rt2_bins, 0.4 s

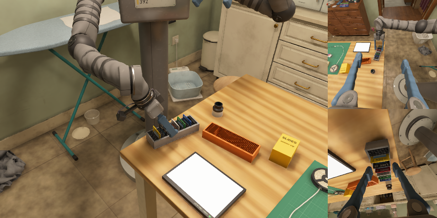R 615 -40 57, -16 44 -88, -94 -35 0, 64. L 398 150 395, 49 -60 -63, -85 -49 -20, 124. Camera 1285 -156 669, -77 12 -62, 16 99 -1

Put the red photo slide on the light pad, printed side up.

0 128 128 128 128 128 128 162 128 128 128 128 128 128 0
